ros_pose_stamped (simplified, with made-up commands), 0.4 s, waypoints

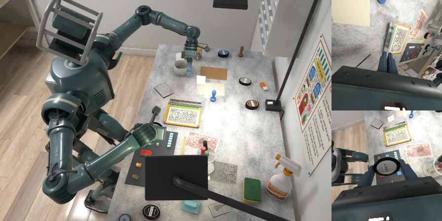R 396 -176 211, -2 71 -71, 100 1 -1, 69. L 473 271 138, 1 -56 -83, 1 -83 56, 4. Base. Camera 590 -864 1086, -14 67 -73, 98 19 -2
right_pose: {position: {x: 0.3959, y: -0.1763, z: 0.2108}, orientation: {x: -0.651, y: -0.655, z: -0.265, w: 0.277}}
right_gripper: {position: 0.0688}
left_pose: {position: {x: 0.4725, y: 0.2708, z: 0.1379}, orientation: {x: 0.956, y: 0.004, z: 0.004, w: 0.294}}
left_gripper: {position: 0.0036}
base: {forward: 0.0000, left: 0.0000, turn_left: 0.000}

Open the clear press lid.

right_pose: {position: {x: 0.3958, y: -0.1765, z: 0.2105}, orientation: {x: -0.651, y: -0.655, z: -0.265, w: 0.277}}
right_gripper: {position: 0.0621}
left_pose: {position: {x: 0.4713, y: 0.2868, z: 0.1200}, orientation: {x: 0.924, y: 0.006, z: 0.006, w: 0.382}}
left_gripper: {position: 0.0000}
base: {forward: 0.0000, left: 0.0001, turn_left: 0.000}
